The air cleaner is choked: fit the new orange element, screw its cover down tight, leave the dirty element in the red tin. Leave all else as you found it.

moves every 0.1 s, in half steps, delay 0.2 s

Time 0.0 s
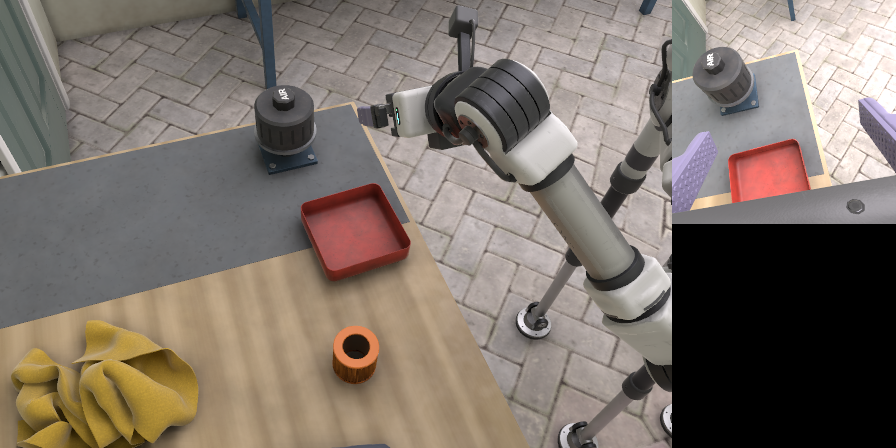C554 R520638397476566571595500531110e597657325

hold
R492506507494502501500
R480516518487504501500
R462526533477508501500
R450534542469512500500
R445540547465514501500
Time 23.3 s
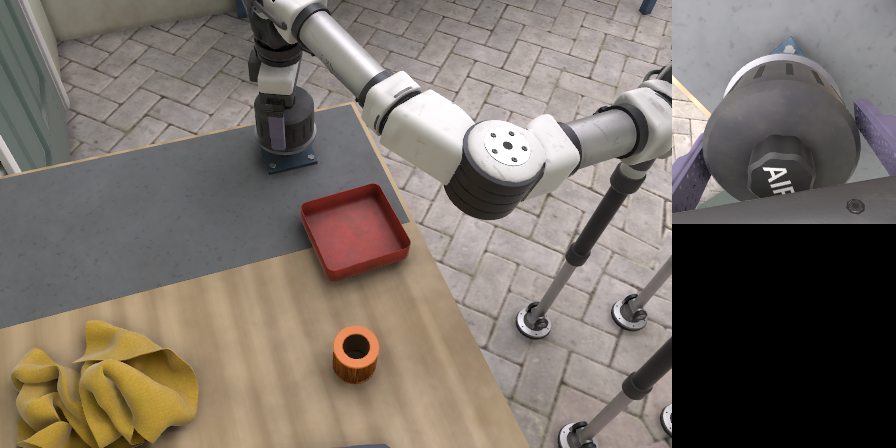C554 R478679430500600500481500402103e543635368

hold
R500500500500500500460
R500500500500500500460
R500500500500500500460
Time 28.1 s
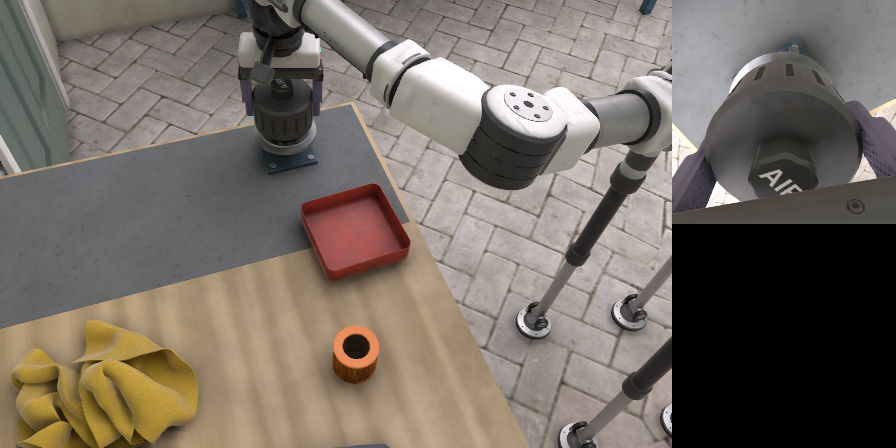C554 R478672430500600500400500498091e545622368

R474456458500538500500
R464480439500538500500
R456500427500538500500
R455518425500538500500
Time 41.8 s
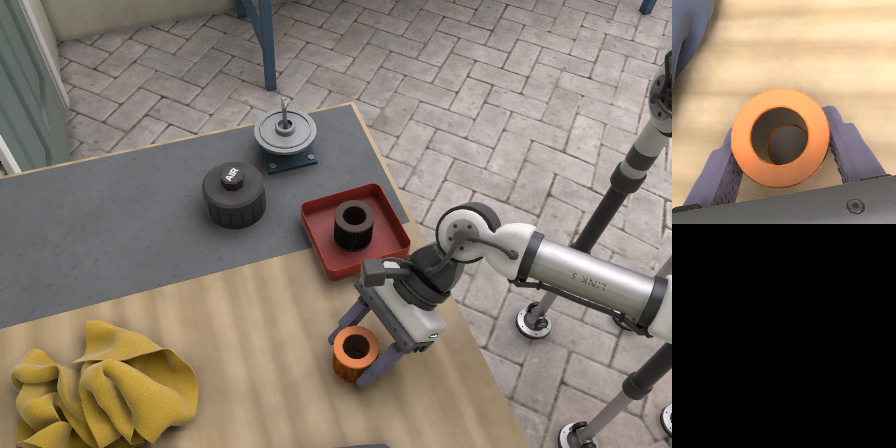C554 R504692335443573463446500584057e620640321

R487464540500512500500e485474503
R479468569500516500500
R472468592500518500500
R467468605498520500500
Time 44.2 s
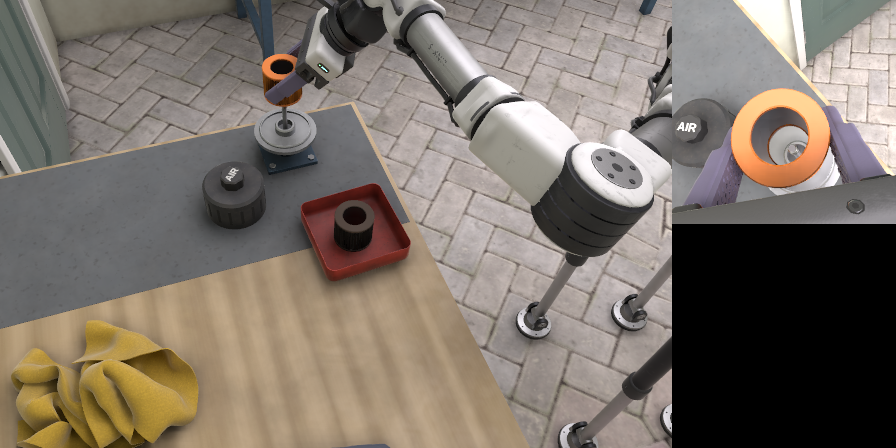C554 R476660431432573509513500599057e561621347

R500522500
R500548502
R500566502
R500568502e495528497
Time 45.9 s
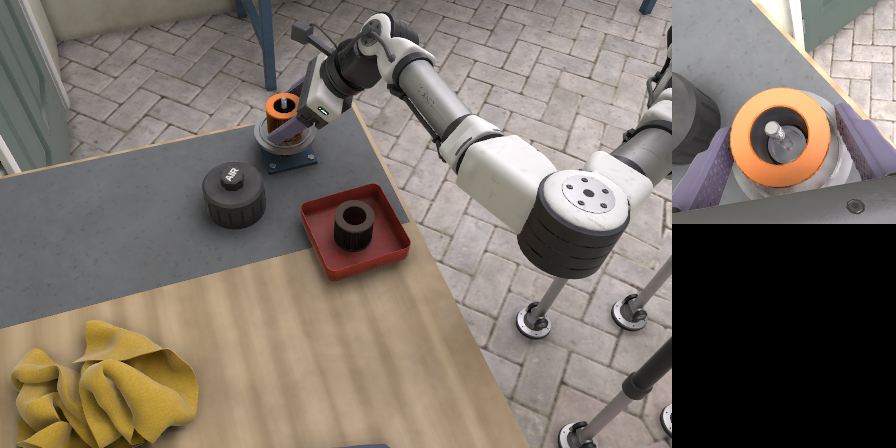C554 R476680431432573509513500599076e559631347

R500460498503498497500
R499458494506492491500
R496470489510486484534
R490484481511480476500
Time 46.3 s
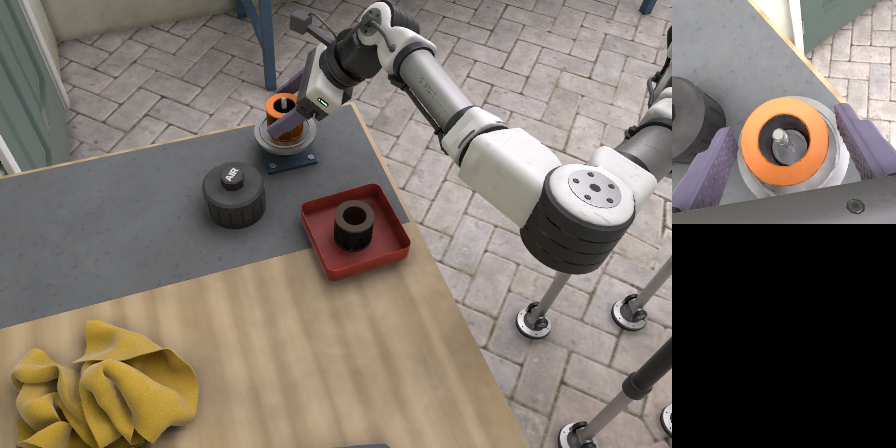C554 R476674431434574509512499599076e560629347

R484494470514478474500
R481502463512478474500
R478504458512476474500
R478506460510476473500
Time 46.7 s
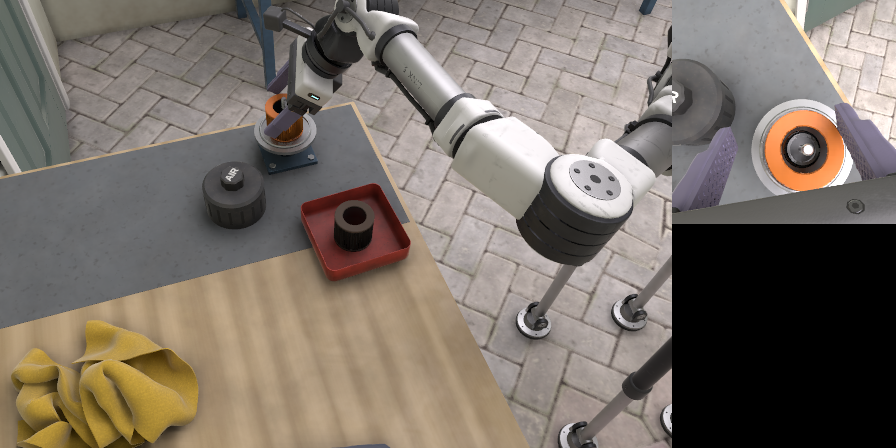C554 R473671426445583508497489599081e559627348

R478506460510474473500
R480504461507474475500
R480504459506474475500
R480504459506474475500
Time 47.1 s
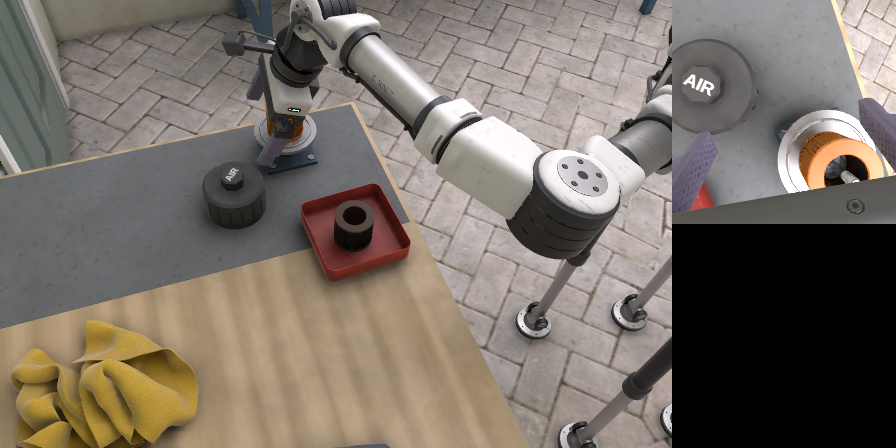C554 R469672418461592506476484596110e556628350

R478504460506474475500
R478504460504472474500
R480504461501472476500
R483508466501472476500
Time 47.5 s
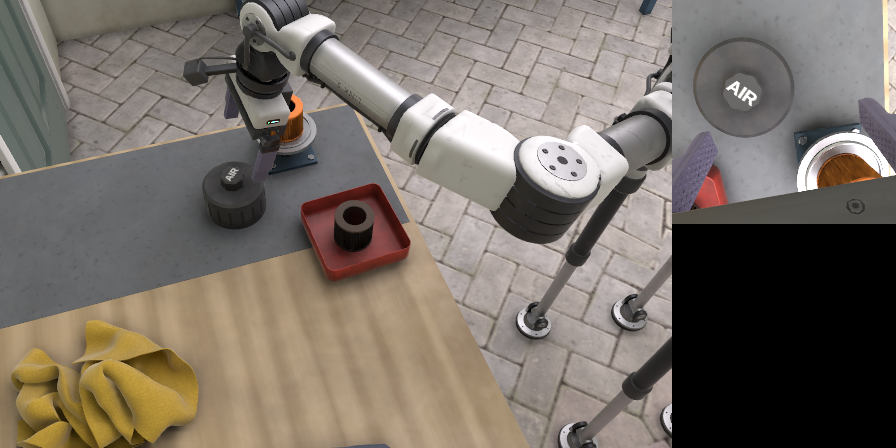C554 R464673409478597503456487589110e552627355

R486514470499474477500
R492520480498476479500
R496520489498480483500
R499514494
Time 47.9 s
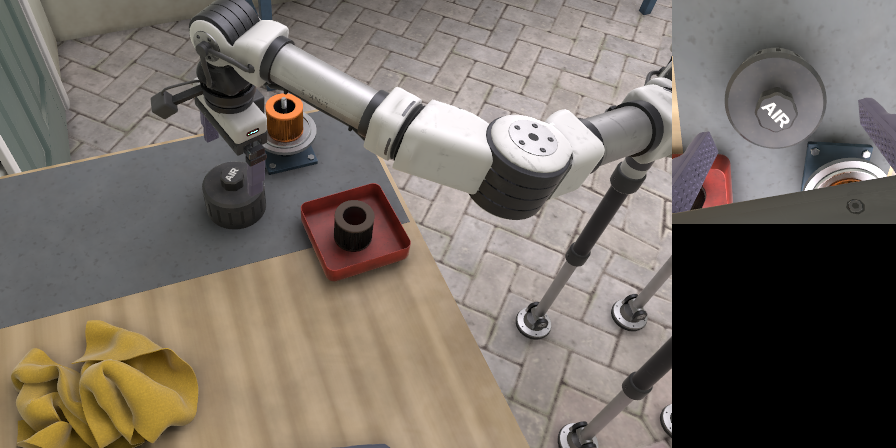C554 R461675402494600501438496578110e547628363

hold
R500500500500500500500
hold
hold
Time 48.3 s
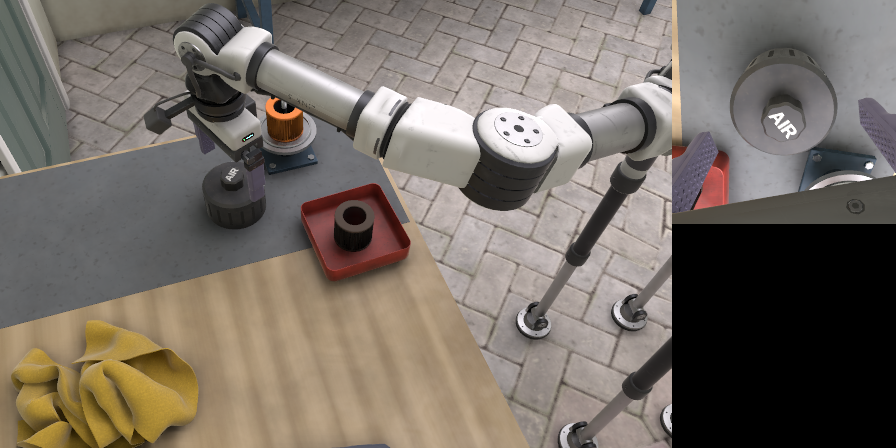C554 R461677401500600500433500574110e544629367

R500518500500488500500
R500540498500476500500
R498558498500468500500
R498560498500466500491
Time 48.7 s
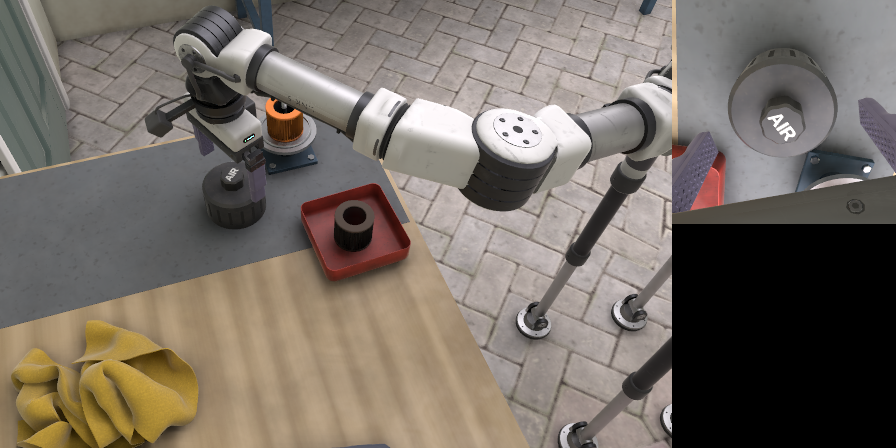C554 R461680402500600500429500570110e544629367

R498552500500470500500
R500540500500476500500
R500522500
R500508500500496500500
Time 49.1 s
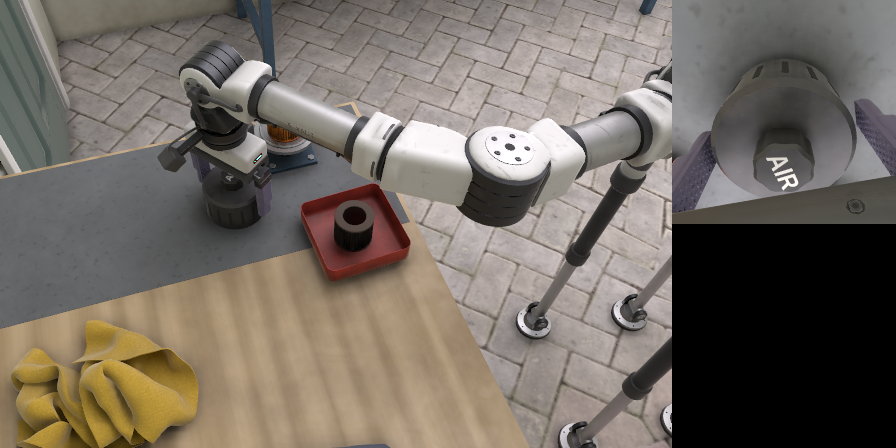C554 R461691401500600500415500553101e544634366

hold
R500498500500500500460
R500498500500500500460
R500498500500500500490
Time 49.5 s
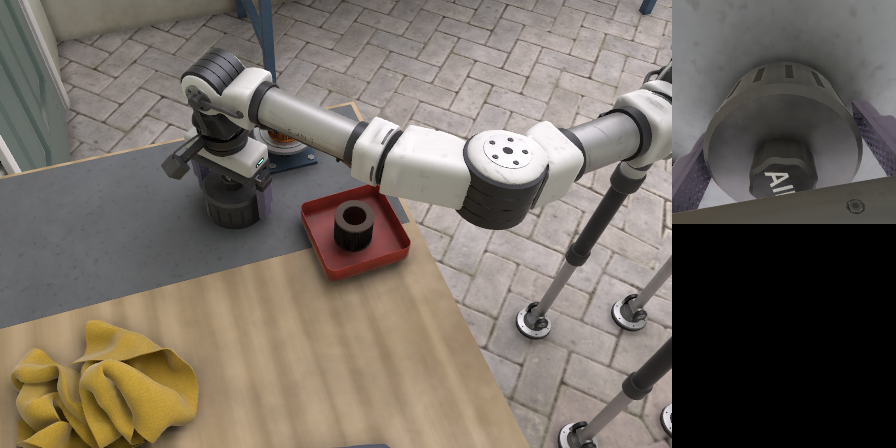C554 R461693401500600500413500549094e544636365

R500500500500500500490
R500500500500500500490
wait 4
R500478500500496500500
R500454500500492500500
R502430502500480500500
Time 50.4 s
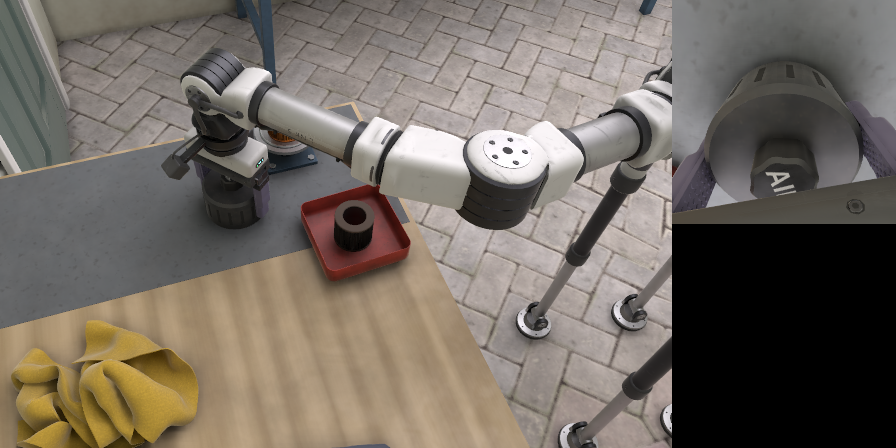C554 R461693401500600500413500549091e544636365

R503418505500470500500
R508414512500466500500
R514420521500464500500
R521432533498464500500
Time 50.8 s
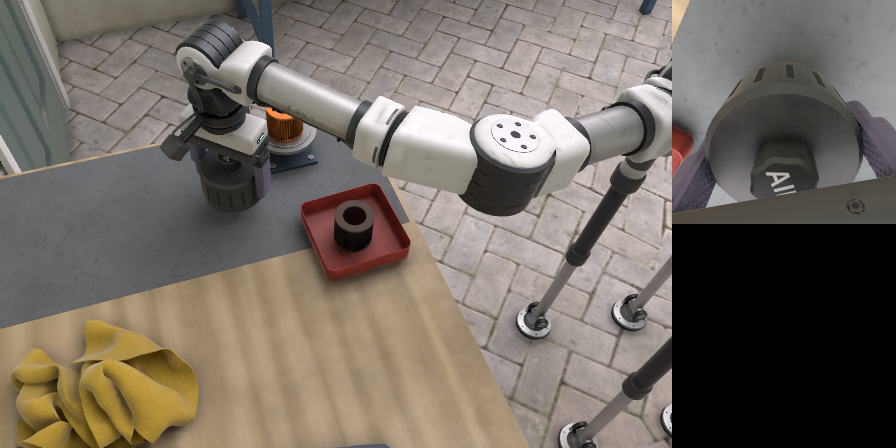C554 R461680402500600500407500537091e544629366

R527442545500462498500
R533454556500462498500
R539464566500464500500
R546476573500464500500
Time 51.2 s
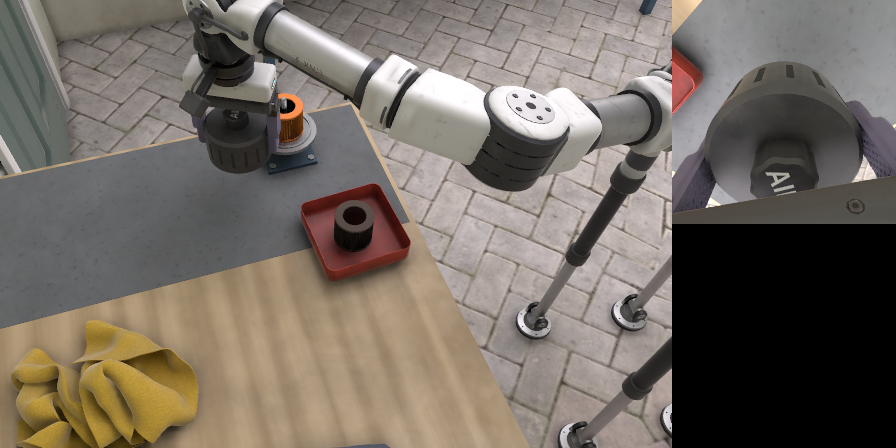C554 R465666408500600500401500512091e545621368

R546484573500462500500
R539502566500462498500
R531522554500464498500
R519548533500466498500
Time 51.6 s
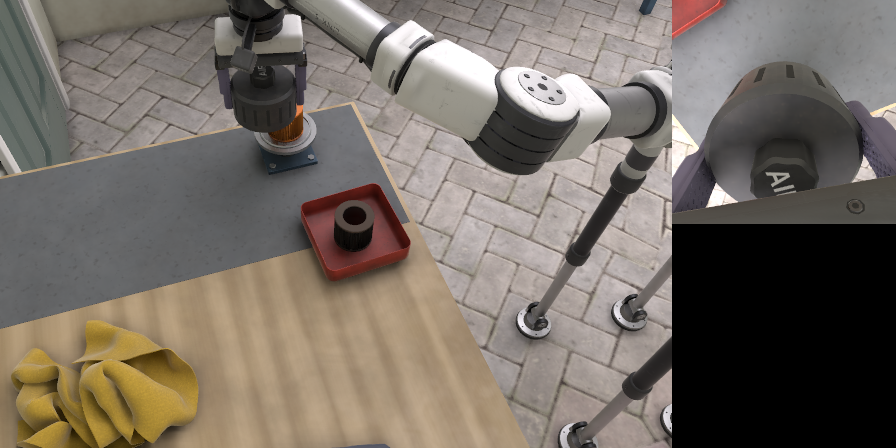C554 R474660422499600500401499485091e546616369

R509562514500472500500
R503558505500482500500
R502542502e498526491
R500522500
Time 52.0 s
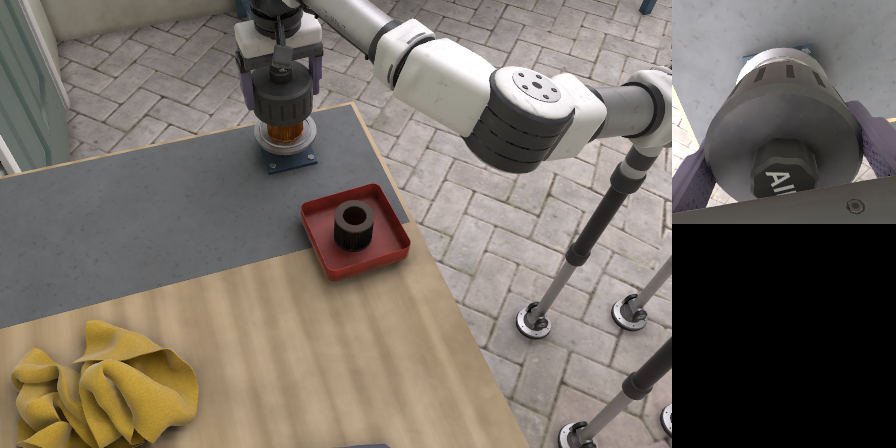C554 R478668430500600500408500462091e545618370

hold
R500500500
hold
R500500500
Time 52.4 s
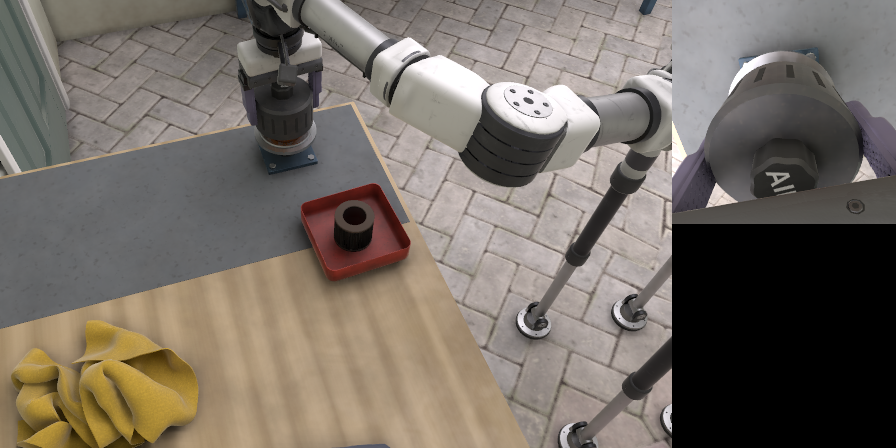C554 R478674430500600500409500459091e545621369

R500504500
R502508500
R502512500
R500514500
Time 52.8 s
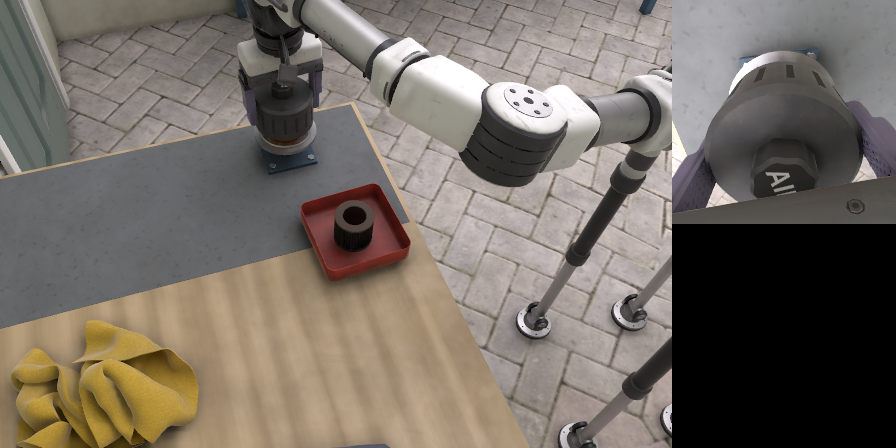C554 R478675430500600500409500459091e545621369

R500518500
R500520500
hold
R500504500
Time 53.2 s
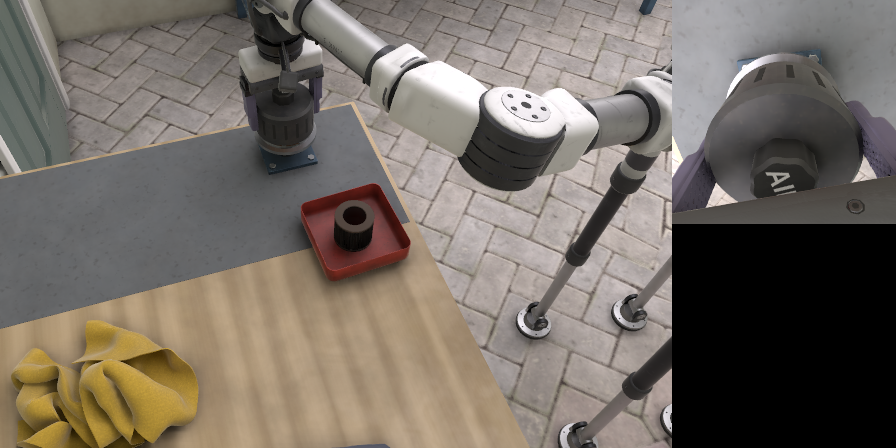C554 R479678430500600500409500459091e544623369

hold
hold
R500504500500546500500
R500504500502592500500
R500504500502616500500
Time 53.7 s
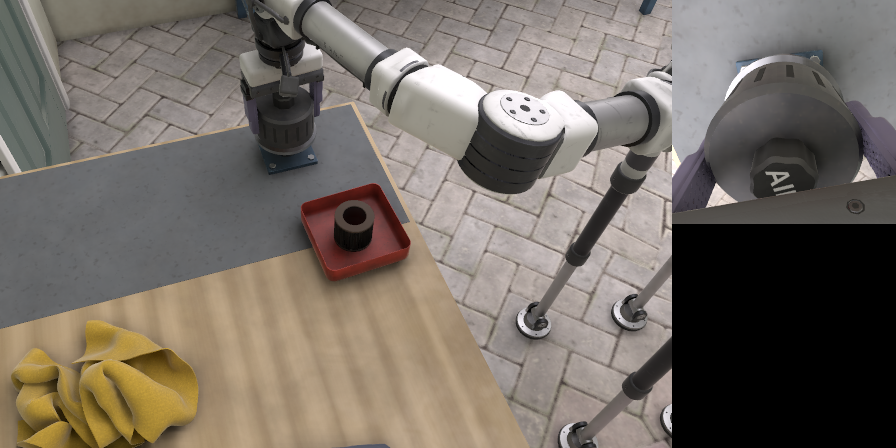C554 R479679430500600500409500459091e544624368

R500504498502618500500
R498504498502618500500
R498504498502618500500
R498504498502618500500
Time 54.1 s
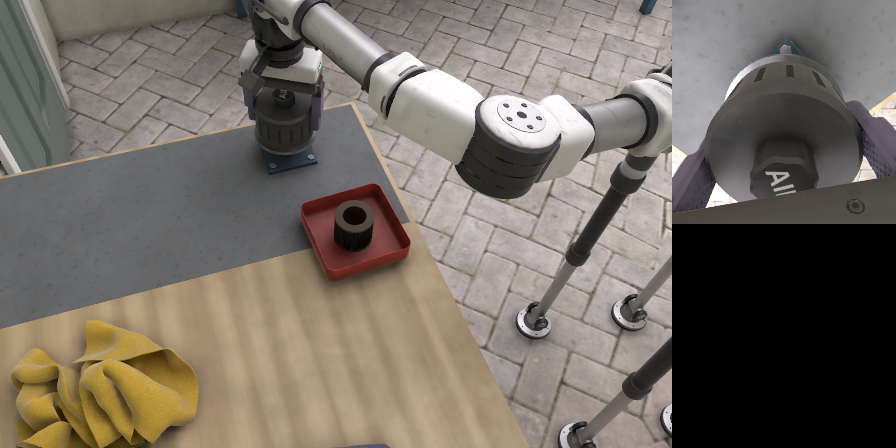C554 R479679430500600500405500530091e544626368

R498502498502618500500
R498502498502618500500
R498502498502618500500
R498502498502618500500
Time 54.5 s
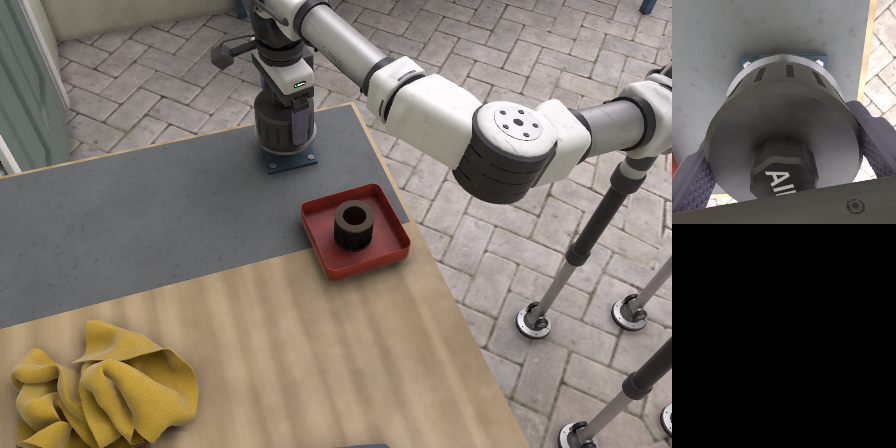C554 R479679431500600499459501591091e544628368

R498502498502618500500
R498502498502616500500
R497502497502616500500e498516498
R497502497502618498500
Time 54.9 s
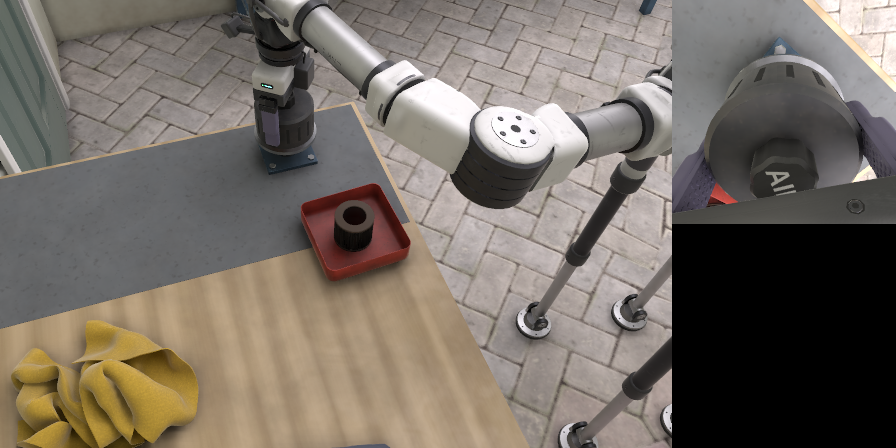C554 R479679431500600499540501592091e543630368

R497502497502618498500
R496502499500618500500
R496502499500618500500
R496502499500618500500
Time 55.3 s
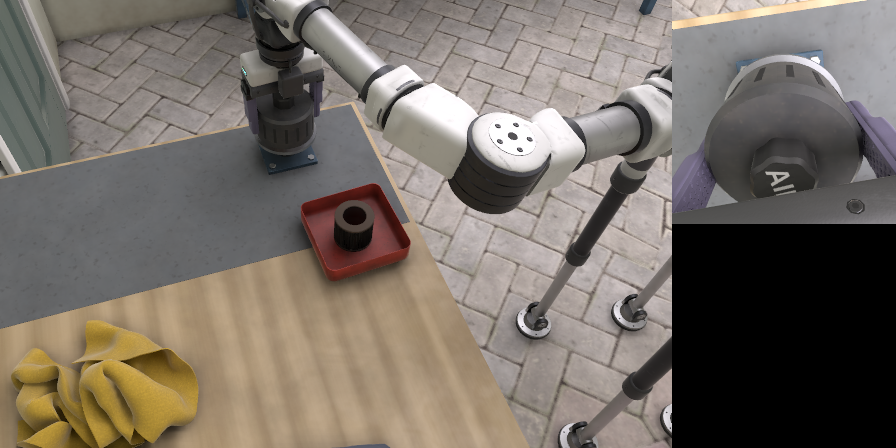C554 R479679431499600499595501532091e543632368

R497502497500616500500
R496502499500616500500
R498504500500610500512
R498504500500572500500
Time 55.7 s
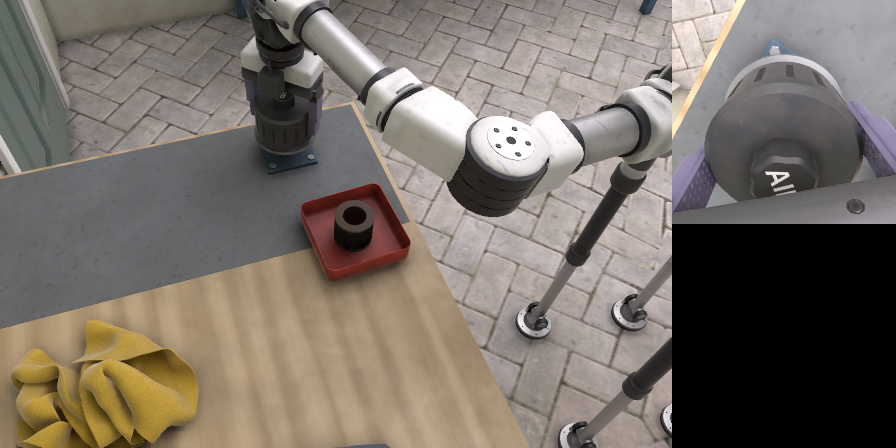C554 R479679431499600500587500451091e543633368

hold
R498504500500506500500
R498500500500494500500
R500498500500454500500e500504500
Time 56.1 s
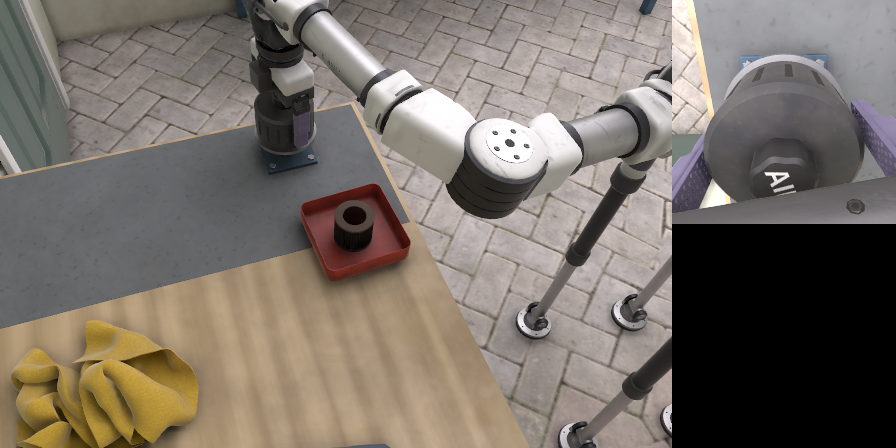C554 R478680431500600500551500414103e543634368

R500498500500410498500
R500500500500388498500
R500498500500384500500
R500498500500384500500
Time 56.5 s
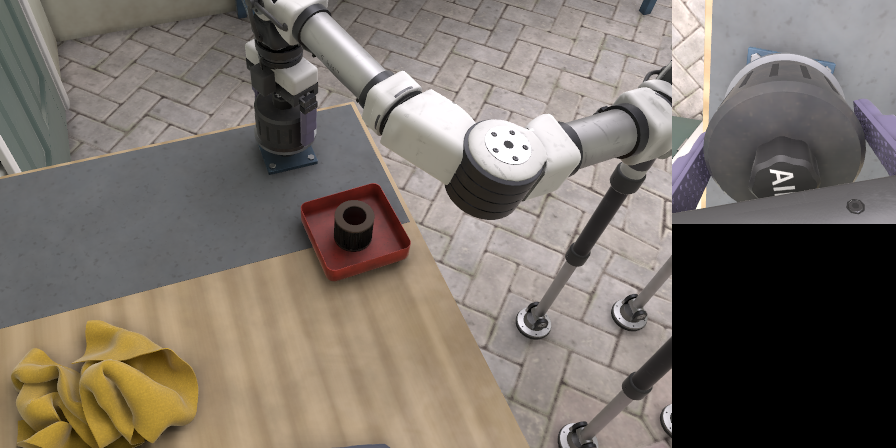C554 R478680431500600500581500442103e543634368

R500498500500384500500
R500500498500382500500
R500500498500382500500e498498502
R500500500500384500500
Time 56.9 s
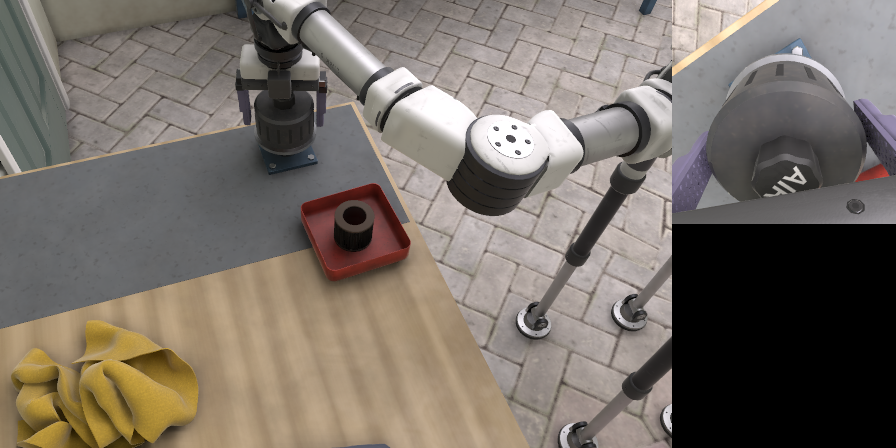C554 R478679431500600500599500511103e543632368

R500500502500384498500
R502500500500384498500
R500498500500384500500
R500500500498384500500
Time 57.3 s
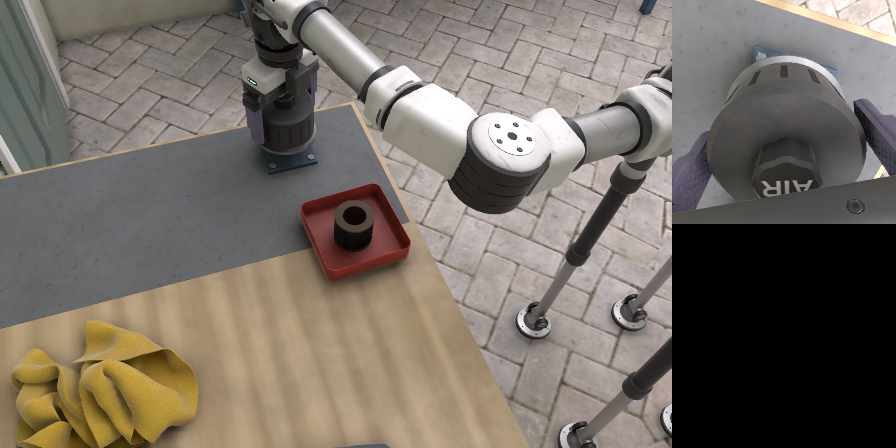C554 R478679430500600500558500581103e543631368

R500500500500384500500
R500500500500384500500
R500498498500384500500
R500498500500382500500e500494502
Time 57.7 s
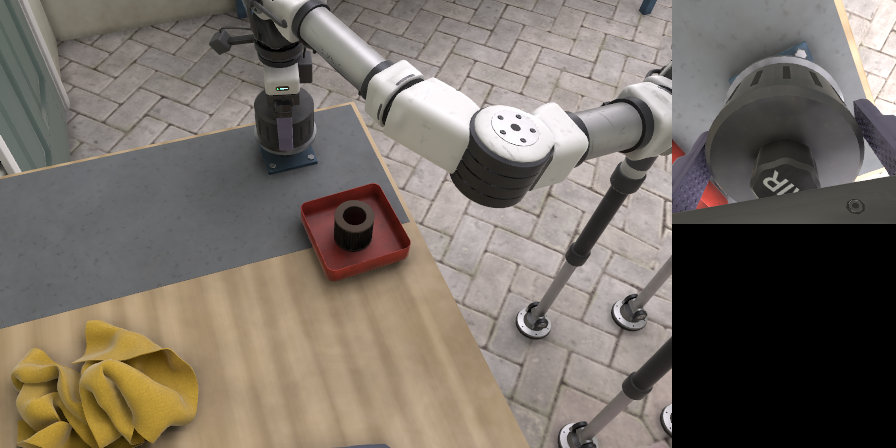C554 R478679431500600500479500598103e544629368

R500500500500390500500
R500500500500430498500
hold
R500500500500496500500
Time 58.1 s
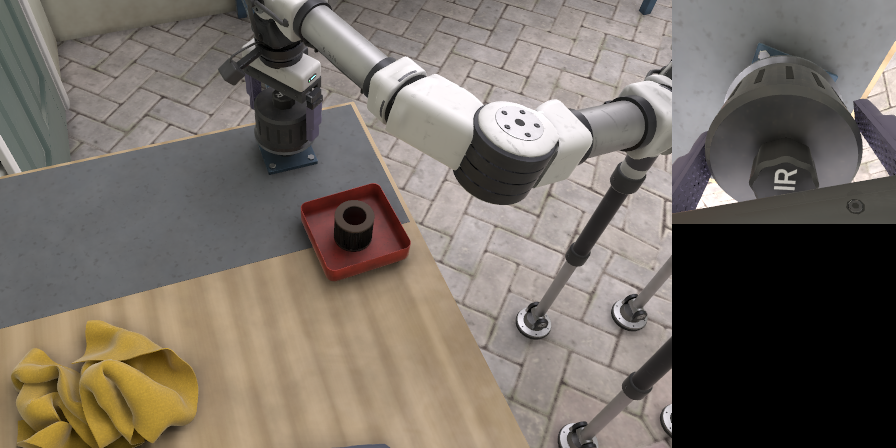C554 R478679430500600500414500551103e544627368

R500500500500500500460
R500500500500500500460
R500500500500500500460
hold
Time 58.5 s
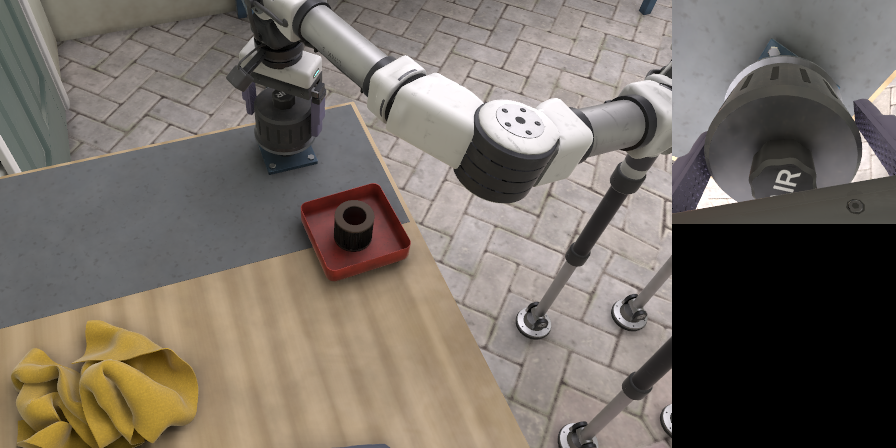C554 R478679430500600500408500540103e544627368

R500500502500500500460
R500500502500500500490
R500500502500500500490
R500500502500500500490
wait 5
R500500502500548500500
R500500502500594502500
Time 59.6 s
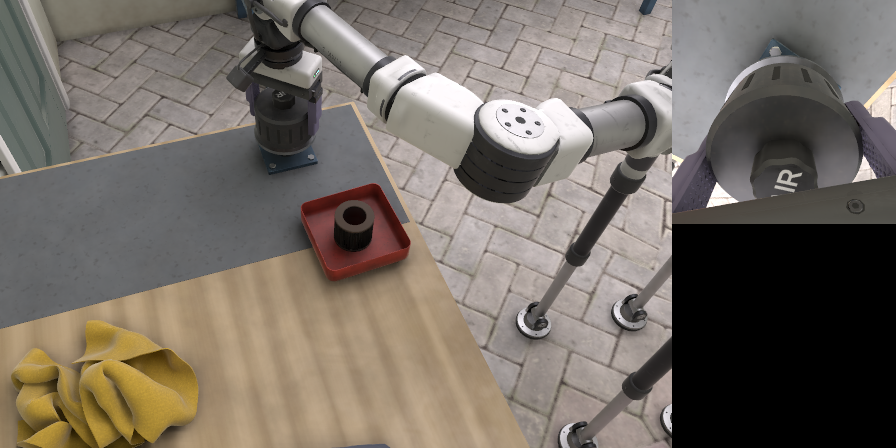C554 R478679430500600500408500540091e544627368

R500500502500616502500
R500500500500616502500
R500500500502616502500
R500500500502616502500
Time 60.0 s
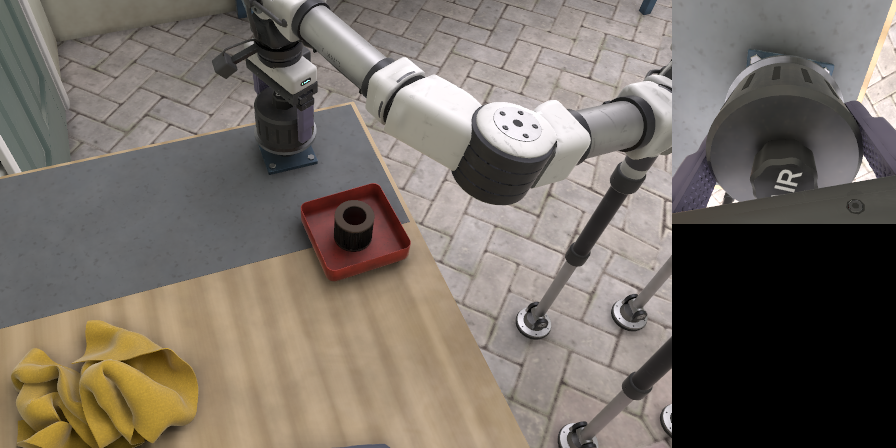C554 R478679430501600500441500581091e544628368

R500500500502618502500
R500500500502618500500
R500500498502616500500
R500500498502616500500
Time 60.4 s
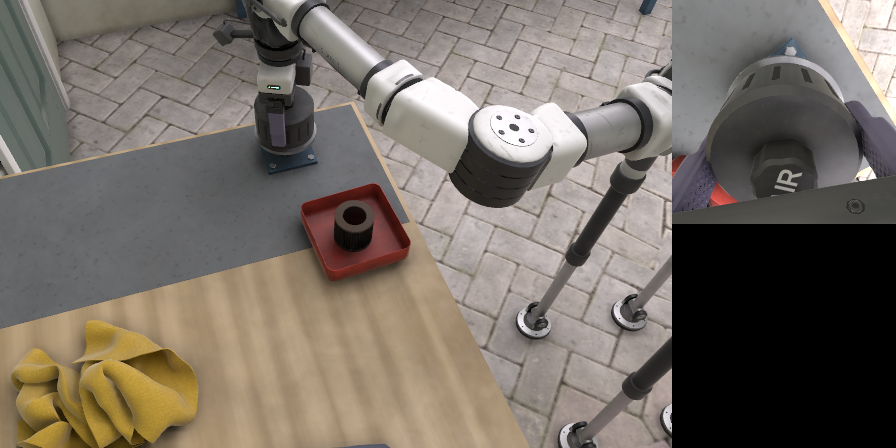C554 R478679431500600499520501598091e543630368

R500500498502616500500
R500500498502616500500
R499500496502616500500
R499500496502616500500e501516494
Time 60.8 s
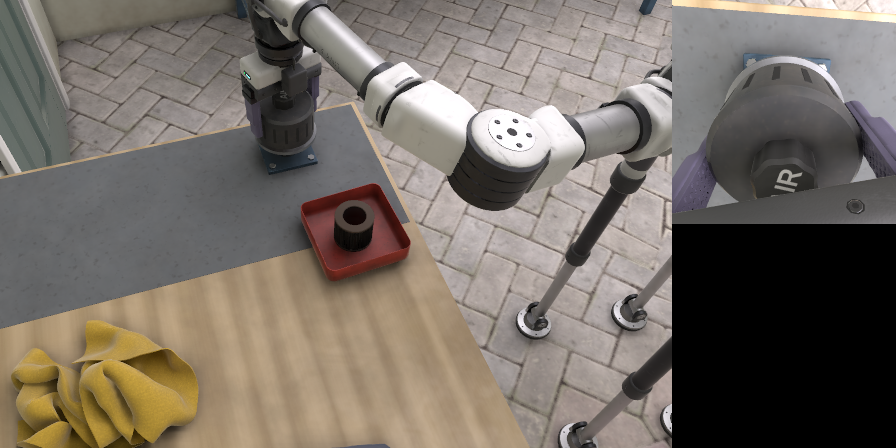C554 R478679431500600499586501550091e543631368

R499500496502616498500
R499500496502616498500
R497500495502616498500
R497500495502616498500
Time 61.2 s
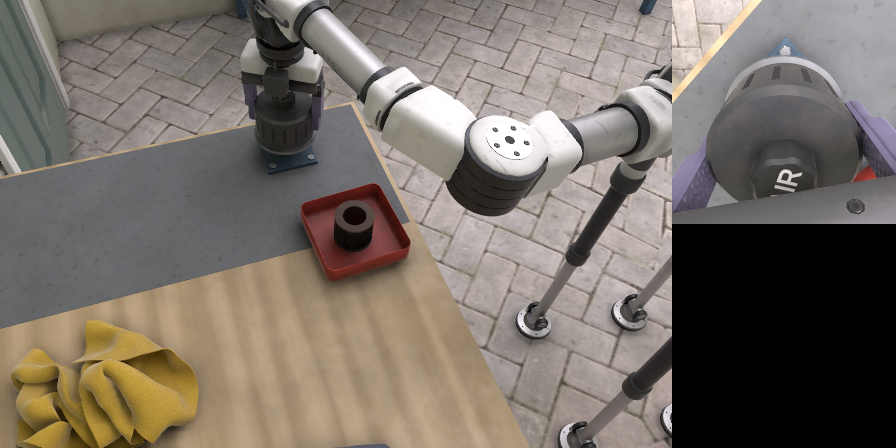C554 R479679431499600499595500469091e543633368

R497500497500616498500
R497500497500616498500
R497500497500616498500
R495500497500608500512
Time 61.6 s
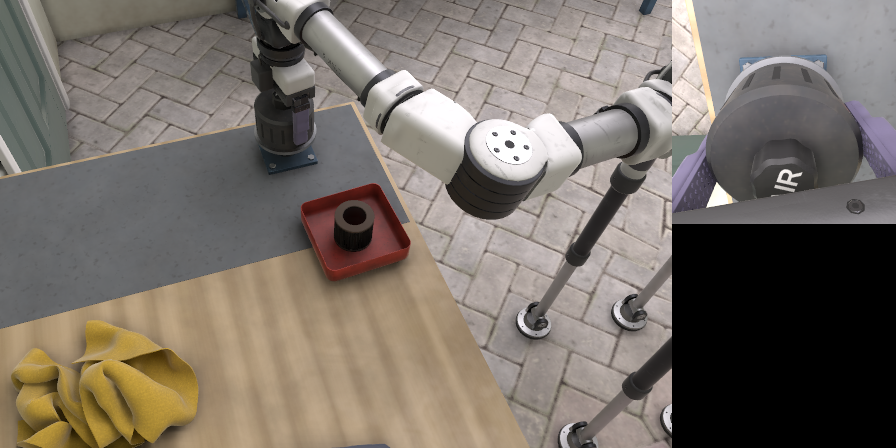C554 R479679431499600500541500409091e543634368

R495500497500568500500
R495500497500526500500
hold
R496500499
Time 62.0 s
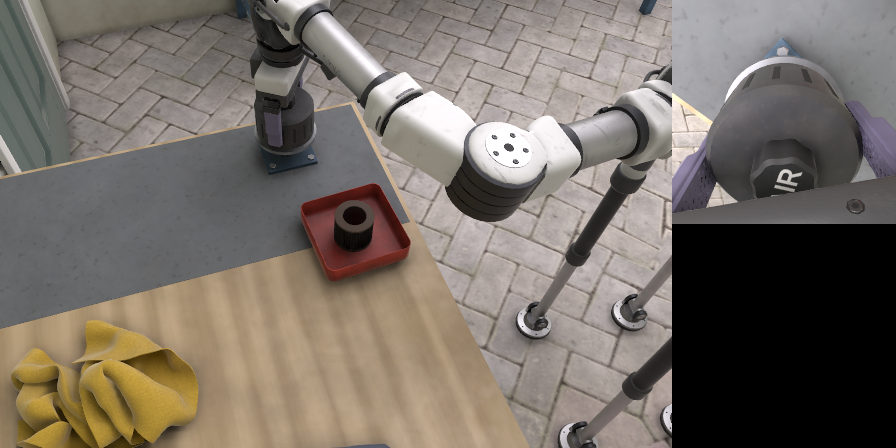C554 R479679431500600500471500404091e543635367

hold
R500500500500492498500
R500500500500454498500
R500500500500412500500
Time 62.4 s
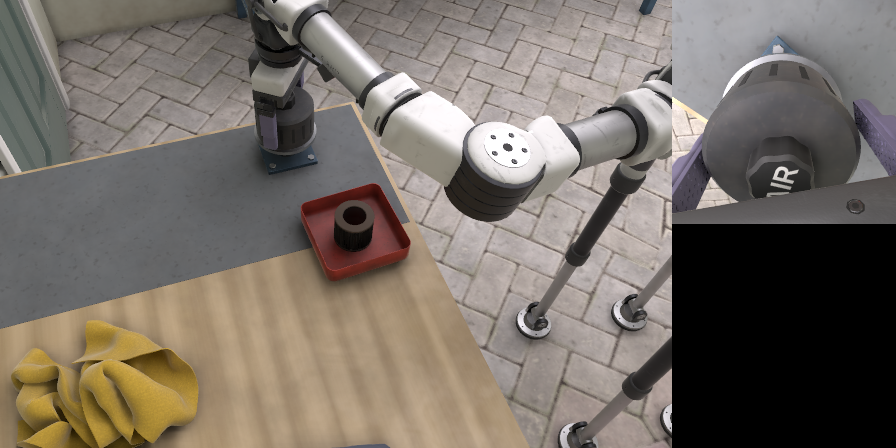C554 R478679430500600500470500405103e543635368

R500500500500388500500e498500502
R500500500500384500500
R500500500500384500500
R500500500500384500500
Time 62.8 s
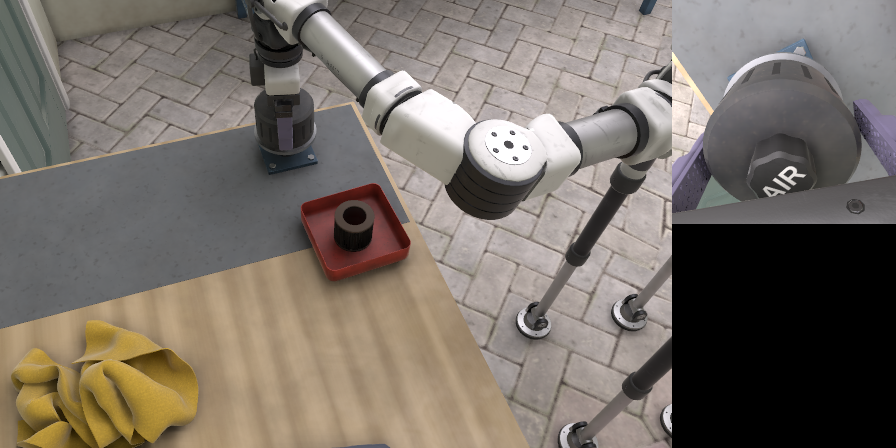C554 R478679430500600500521500402103e543634368

R500500500500382498500
R500500500500382498500
R500500500500384500500
R500500500500384500500e500500500
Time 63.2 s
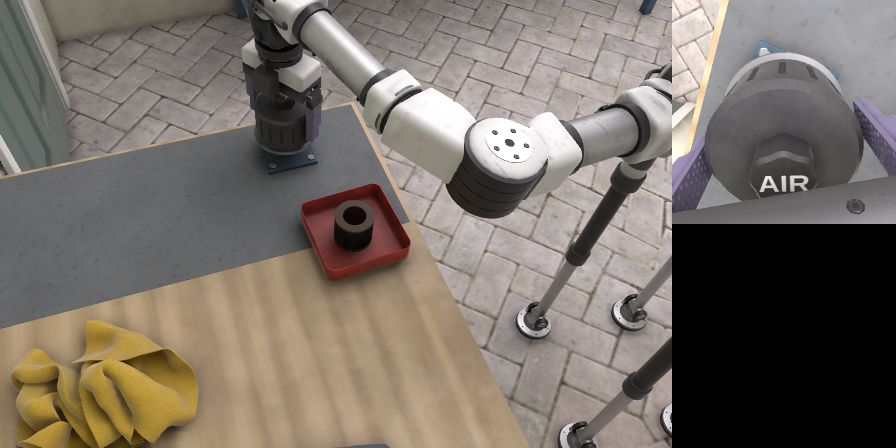C554 R478679430500600500587500451103e543633368

R500500500500384500500
R500500500500384500500
R500498500500384500500
R502500500500382500500
